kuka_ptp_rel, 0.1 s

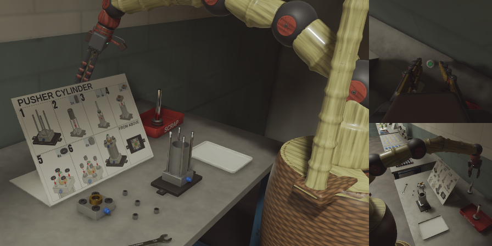R joints -19 58 11 38 14 55 -39, 878 348 217, 23 29 -93, 79 -62 0, 50. Torso joints 265. Base. Camera -470 909 641, 74 -56 -37, -58 -81 9

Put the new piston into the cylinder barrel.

PTP_REL {A1 -0.02, A2 0.00, A3 0.08, A4 0.07, A5 0.02, A6 -0.17, A7 -0.03}
